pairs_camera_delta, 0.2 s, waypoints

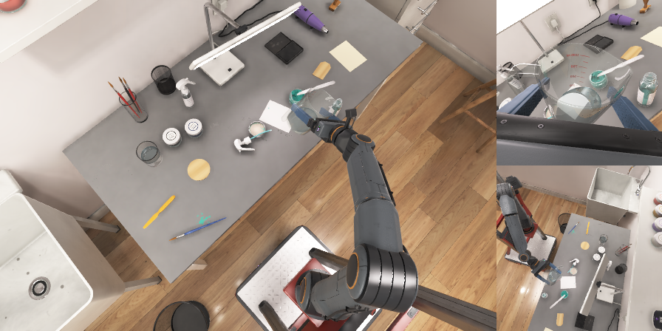R 219 -200 1092, -39 -57 72, 88 2 48, 120. Camera 1906, -1 -32 -95

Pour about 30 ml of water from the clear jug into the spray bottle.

position x=+15 y=-2 z=+11 rotation rx=-2.0 ry=-6.5 rz=+4.3 grip=-6
